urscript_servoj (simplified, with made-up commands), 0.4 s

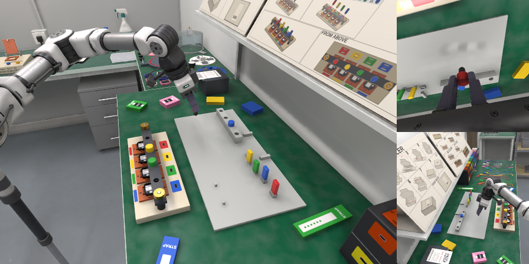R joints -64 101 79 107 91 83 135, 781 72 121, 36 1 -93, 0 100 1, 20. Torso joints 573. Base. Camera 601 -566 506, 23 77 -59, 95 -30 -2
servoj([-1.1107, 1.7584, 1.3787, 1.8725, 1.5963, 1.4438, 2.3497])
rq_move(208)
set_torso([0.573])
set_base([0.000, 0.000, 0.0000])

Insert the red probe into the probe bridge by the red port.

servoj([-1.2955, 1.7814, 1.2629, 2.2300, 1.5093, 1.4835, 2.1501])
rq_move(218)
